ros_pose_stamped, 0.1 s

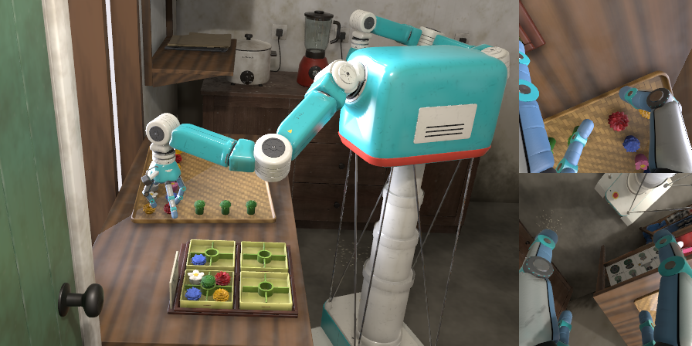R 353 21 280, 0 0 -100, 0 100 0, 126, tips 0 -73 123, 72 0 123, 0 72 123, -72 0 123. L 18 759 79, 2 0 -100, -8 100 0, 46, tips 0 30 124, 96 0 108, 0 -30 124, -96 0 109. Base. Camera -1272 978 792, 84 -32 -43, -33 -94 5
right_pose: {position: {x: 0.3534, y: 0.0210, z: 0.2804}, orientation: {x: 0.000, y: -1.000, z: 0.000, w: 0.001}}
right_gripper: {position: 0.1261}
right_thumb: {thumb_x: 0.0000, thumb_y: -0.0726, thumb_z: 0.1232}
right_index: {index_x: 0.0724, index_y: 0.0000, index_z: 0.1233}
right_middle: {middle_x: 0.0000, middle_y: 0.0724, middle_z: 0.1233}
right_ring: {ring_x: -0.0724, ring_y: 0.0000, ring_z: 0.1233}
left_pose: {position: {x: 0.0181, y: 0.7588, z: 0.0792}, orientation: {x: -0.040, y: 0.999, z: -0.001, w: 0.011}}
left_gripper: {position: 0.0458}
left_thumb: {thumb_x: 0.0000, thumb_y: 0.0295, thumb_z: 0.1235}
left_index: {index_x: 0.0963, index_y: 0.0000, index_z: 0.1085}
left_middle: {middle_x: 0.0000, middle_y: -0.0297, middle_z: 0.1236}
left_ring: {ring_x: -0.0962, ring_y: 0.0000, ring_z: 0.1086}
base: {forward: 0.0000, left: 0.0000, turn_left: 0.000}

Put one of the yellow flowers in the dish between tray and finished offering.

right_pose: {position: {x: 0.3532, y: 0.0208, z: 0.2800}, orientation: {x: 0.000, y: -1.000, z: 0.000, w: 0.001}}
left_pose: {position: {x: 0.0450, y: 0.7699, z: 0.0791}, orientation: {x: -0.123, y: 0.992, z: 0.000, w: 0.011}}
left_gripper: {position: 0.0466}
left_thumb: {thumb_x: 0.0000, thumb_y: 0.0296, thumb_z: 0.1235}
left_index: {index_x: 0.0966, index_y: 0.0000, index_z: 0.1088}
left_middle: {middle_x: 0.0000, middle_y: -0.0302, middle_z: 0.1237}
left_ring: {ring_x: -0.0963, ring_y: 0.0000, ring_z: 0.1089}
